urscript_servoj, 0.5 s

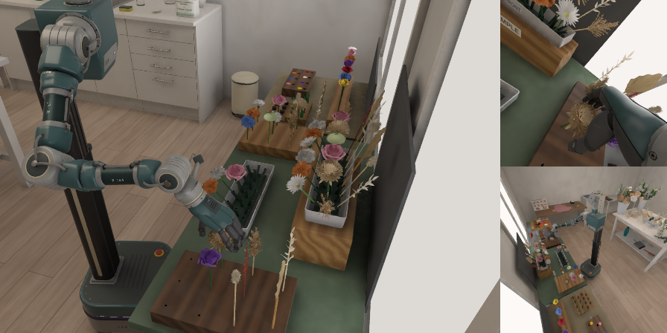R joints -3 49 14 92 44 -62 10, 488 -497 167, 0 2 -100, 96 -28 -1, 83, tips 15 -2 124, 21 96 125, 4 95 126, -13 96 121, -27 93 108. Torso joints 886. Base. Camera 546 -1186 893, 2 81 -59, 100 0 3
servoj([-0.0533, 0.8636, 0.2403, 1.6100, 0.7731, -1.0890, 0.1781])
rq_move(36)
set_thumb([0.015, -0.002, 0.124])
set_index([0.021, 0.096, 0.125])
set_middle([0.004, 0.095, 0.126])
set_ring([-0.013, 0.096, 0.121])
set_little([-0.027, 0.093, 0.108])
set_torso([0.886])
set_base([0.000, 0.000, 0.0000])

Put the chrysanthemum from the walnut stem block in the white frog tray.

servoj([-0.0552, 0.8299, 0.2144, 1.5622, 0.7490, -1.0283, 0.1560])
rq_move(35)
set_middle([0.004, 0.096, 0.126])
set_ring([-0.012, 0.097, 0.121])
set_little([-0.028, 0.097, 0.106])
